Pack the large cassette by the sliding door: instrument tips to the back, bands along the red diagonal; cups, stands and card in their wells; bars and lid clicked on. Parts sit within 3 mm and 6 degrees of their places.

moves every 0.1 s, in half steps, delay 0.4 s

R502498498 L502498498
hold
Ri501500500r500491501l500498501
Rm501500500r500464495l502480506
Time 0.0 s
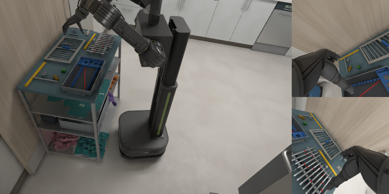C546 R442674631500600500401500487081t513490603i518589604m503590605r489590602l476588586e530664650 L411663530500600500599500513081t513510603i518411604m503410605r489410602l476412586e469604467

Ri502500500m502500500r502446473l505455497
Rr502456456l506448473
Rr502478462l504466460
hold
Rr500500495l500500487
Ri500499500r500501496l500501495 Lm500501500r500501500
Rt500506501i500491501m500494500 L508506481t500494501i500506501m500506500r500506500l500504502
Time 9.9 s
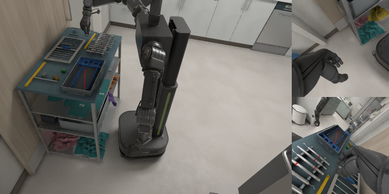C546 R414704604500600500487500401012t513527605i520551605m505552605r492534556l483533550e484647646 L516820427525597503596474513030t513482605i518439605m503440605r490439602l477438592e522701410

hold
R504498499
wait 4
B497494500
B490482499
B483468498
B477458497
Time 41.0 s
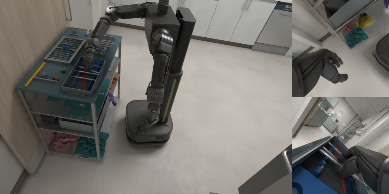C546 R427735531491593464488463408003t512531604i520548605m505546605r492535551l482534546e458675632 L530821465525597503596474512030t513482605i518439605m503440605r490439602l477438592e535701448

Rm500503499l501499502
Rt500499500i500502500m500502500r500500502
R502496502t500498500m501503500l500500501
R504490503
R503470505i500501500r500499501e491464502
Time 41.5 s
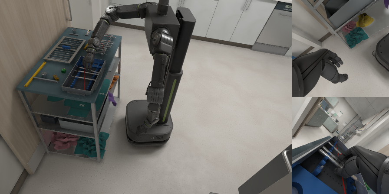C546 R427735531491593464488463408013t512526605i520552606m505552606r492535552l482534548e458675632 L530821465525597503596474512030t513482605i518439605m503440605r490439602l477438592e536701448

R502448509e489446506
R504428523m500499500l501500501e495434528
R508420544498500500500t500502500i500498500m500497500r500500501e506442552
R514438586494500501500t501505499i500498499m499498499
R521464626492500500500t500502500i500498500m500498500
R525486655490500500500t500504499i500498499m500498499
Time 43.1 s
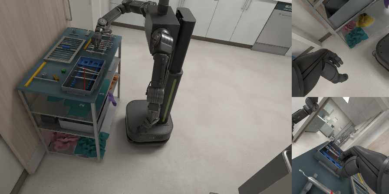C546 R434721584491588453488452413012t513527604i520552606m505552605r492534555l483533550e488674676 L530821465525597503596474512030t513482605i518439605m503440605r490439602l477438592e536701448

R524504655490500500500
R520524622492500499500
R513542582494500499500
R508546544
R505538519
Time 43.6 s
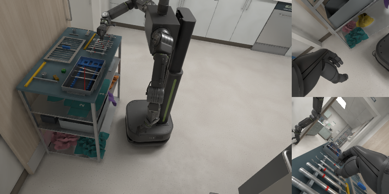C546 R439721618492584447489446417012t513527604i520552606m505552605r492534555l483533550e505668686 L530820465525597503596474512030t513482605i518439605m503440605r490439602l477438592e535701448

hold
hold
hold
hold
hold
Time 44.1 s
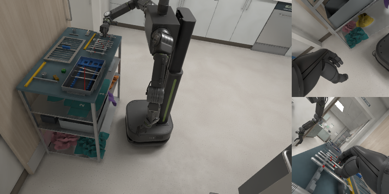C546 R441727634492582443488442419012t513527604i520552606m505552605r492534555l483533550e508669686 L530820465525597503596474512030t513482605i518439605m503440605r490439602l477438592e535701448

hold
R502500498
hold
hold
hold
R500498498
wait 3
R502514498
R502528498e501530492
R501536492
R502532490
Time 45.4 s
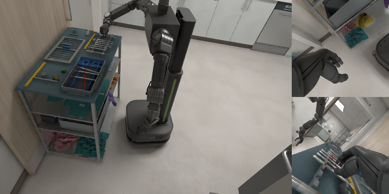C546 R441729634492582443488443419012t513527604i520552606m505552605r492534555l483533550e507670686 L530820465525597503596474512030t513482605i518439605m503440605r490439602l477438592e535701448

R502520490
Rt500501500i500495499m500498500
Rt500504500i500493499m500496500
Rm500496500
Rt500499500i500499500m500496500
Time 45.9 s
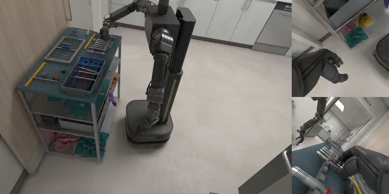C546 R441734633492582443488443419012t513527604i520552606m505552605r492534555l483533550e507675685 L530820465525597503596474512030t513482605i518439605m503440605r490439602l477438592e535701448

Ri499500500
Rt500505499i499497499m500499499r500500499l500500499
R502496500r500500498l500500498
R502482500m500499499r500500497
R500460498m500498499l500500498e511484508
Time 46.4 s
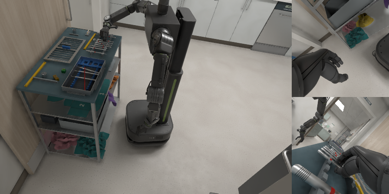C546 R441735633492582443488443419008t513528605i521548606m505549605r492534555l483533550e507676684 L530820465525597503596474512030t513482605i518439605m503440605r490439602l477438592e535701448

R500434488498500502500i499497499r500500498l500500498
R497420471t501504499
R493432429492498500500r499501499
R487458388487498502500e487538485
R481482354486498501500e478582467
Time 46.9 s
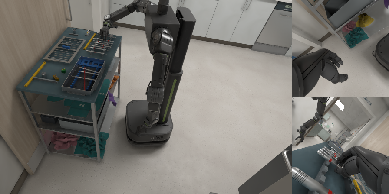C546 R441732633492582443488443419007t512528605i520547606m505548605r492534553l482533548e508674685 L530820465525597503596474512030t513482605i518439605m503440605r490439602l477438592e535701448

R479494341485500503500e472602454
R478498337485502503500
R478498337485502503500
R478498335487502502500
R479498333489502502500e435564423
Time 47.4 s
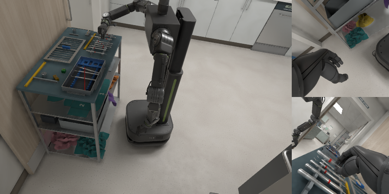C546 R438721617492579439490439422007t513528605i520547605m505548605r491534551l482533547e507677684 L530820465525597503596474512030t513482605i518439605m503440605r490439602l477438592e535701448

R479498333491502502500e428554417
R479498333e423542410
R479498333e421534404
R479498333e418522395
R479498331502500500500e415510388
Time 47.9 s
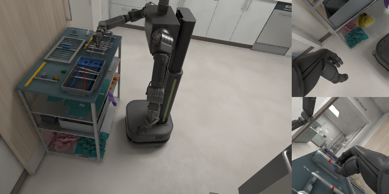C546 R434721583491573432490432428007t513528605i520547605m505548605r491534551l482533547e497695671 L530820465525597503596474512030t513482605i518439605m503440605r490439602l477438592e535701448

R479498331504500501500e417500380
R479498331508500500500e418488375
R479498333510500500500e422476365
R479498333512500500500e430464356
R479498333514502501500e438454346
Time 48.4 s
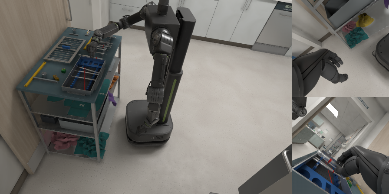C546 R429721549491571431490430429007t513528605i520547605m505548605r491534551l482533547e481701651 L530821465525597503596474512030t513482605i518439605m503440605r490439602l477438592e535701448

R479498333514502501500e452446336
R478498337516502499500
R480508360514502501500
R487522388512502500500e512468352
R493542429e523486388
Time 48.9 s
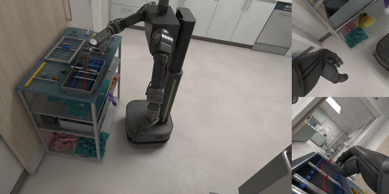C546 R424721514492576435490435425007t513528605i520547605m505548605r491534551l482533547e466697623 L530821465525597503596474512030t513482605i518439605m503440605r490439602l477438592e535701448

R497554463506500501500e527498420
R500550488e523508452
R502538498e516508470
Re509504485
R504510503
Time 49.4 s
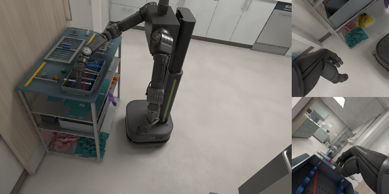C546 R420724487493581442489442420007t513528605i520547605m505548605r491534551l482533547e465689592 L530821465525597503596474512030t513482605i518439605m503440605r490439602l477438592e535701448

hold
hold
hold
hold
hold
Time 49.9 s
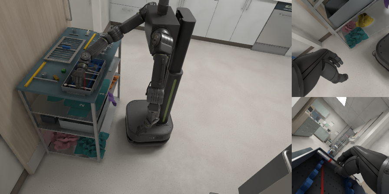C546 R420732485493582443489443419007t513528605i520547605m505548605r491534551l482533547e468691586 L530821465525597503596474512030t513482605i518439605m503440605r490439602l477438592e536701448

R501496504
hold
R501496506
hold
hold
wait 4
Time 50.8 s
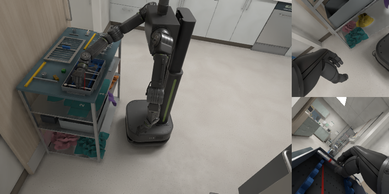C546 R420732485492582443489443419007t513528605i520547605m505548605r491534551l482533547e467691586 L530821465525597503596474512030t513482605i518439605m503440605r490439602l477438592e536701448

R504504503499504496500
R503512505499508494500
R503518505499508494500
R501518504499506496500
R502512502
Rt500503499i500498499m500499500
Rt499500500i500499500m500499500
Rt500498501i500501500m500501500
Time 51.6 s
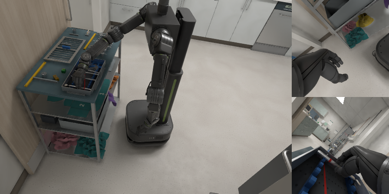C546 R420734486493582443485443419007t513528605i520547605m505548605r491534551l482533547e468692586 L530821465525597503596474512030t513482605i518439605m503440605r490439602l477438592e536701448

R504498503t500496500i500502500m500502500
Rt500496500i500503500m500503500
Rt500496500i500503500m500503500
Rt500498500i500504500r500500501l500500501
Rr500500502
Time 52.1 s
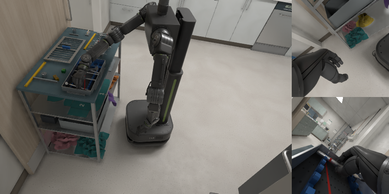C546 R420736486493582443483443420006t513530604i520548606m505548605r491534551l482533547e469693585 L530821465525597503596474512030t513482605i518439605m503440605r490439602l477438592e536701448

Rt500499500i500503500m500503500
R504494503m500504500l500500501
R503488505
R501470504i500501500m500503501
R500448508m500500501
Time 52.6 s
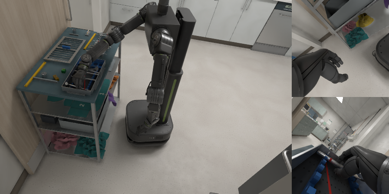C546 R420736486493582443483443420014t513526604i520552605m505551605r491534553l482533547e469693585 L530821465525597503596474512030t513482605i518439605m503440605r490439602l477438592e535701448

R503424519r500500501l501500501
R507410538502500500500t500502500i500497500m500497500r500499502l501499502e441430576
R514422578506498499500t500503499i500498499m500498499
R522442618511498498500t500505499i500497499m500498499r500500499l500500499
R527462648515498497500t500501500i500499500r500500501l500501500
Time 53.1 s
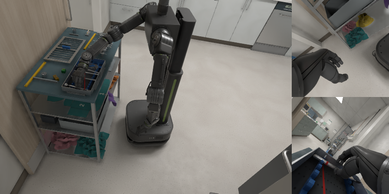C546 R420730486493582443483443420017t513525604i520554605m505555605r491534553l482533548e467691588 L530821465525597503596474512030t513482605i518439605m503440605r490439602l477438592e536701448

R527468660515498495500t500502500i500499500m500498500r500500499l500501499
R526472664517498495500i500499500r500500498l500500499
R526474664517498495500t500499500i500500501m500500501r500500501l500500501e511424636
R528476664517498497500i500500501e525432635
R528478664517496497500r500500502e538446631
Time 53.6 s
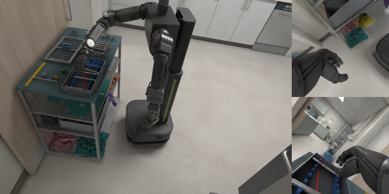C546 R422717505493585448484448416011t513528604i520552605m505552605r491534555l482533549e455675611 L530821465525597503596474512030t513482605i518439605m503440605r490439602l477438592e535701448

R526482664517496497500
R526484664517496497500
R526488664517498497500
R526492664517498497500e580490613
R524496663517498497500e586494604
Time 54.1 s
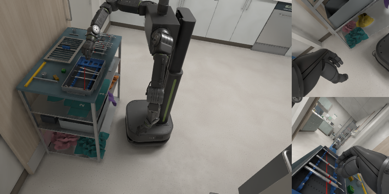C546 R427713539495591458483458411012t513527604i520551606m505552606r491534556l482533550e457659640 L530821465525597503596474512030t513482605i518439605m503440605r490439602l477438592e536701448

R524502663517496497500e590496594
R524506663516496499500e596500585
R524508663516496499500
R526510664516498499500
R526514664517498497500
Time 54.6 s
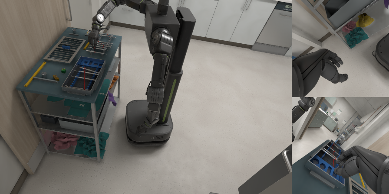C546 R432711573497595468483468407012t513527604i520551606m505552606r491534556l482533550e472655665 L530821465525597503596474512030t513482605i518439605m503440605r490439602l477438592e536701448

R526518664519498497500
R524522663519496497500
R524524663519496497500
R524524661516496499500
R525526657516498499500
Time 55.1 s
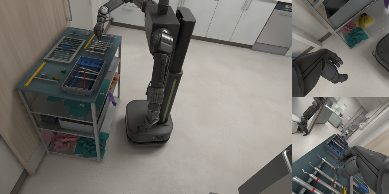C546 R437713606498598479484479404012t513527604i520551606m505552606r491534556l482533550e493655681 L530820465525597503596474512030t513482605i518439605m503440605r490439602l477438592e535701448

R523530647516498499500
R517542613
R512554576508498500500
R507550540506498499500
R503538517
